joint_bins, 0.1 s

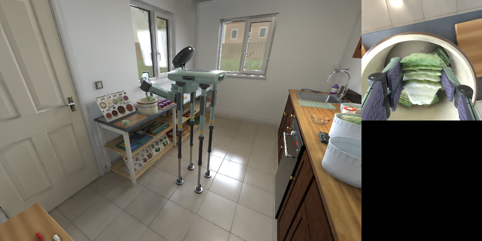R joints -66 116 71 112 55 101 -43, 604 18 1003, -9 3 -100, 18 98 1, 52. Torso joints 604. Base. Camera -628 1330 1467, 47 -78 -41, -86 -52 -1

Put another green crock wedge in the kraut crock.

128 127 128 128 128 127 128 85 128 128 128 128
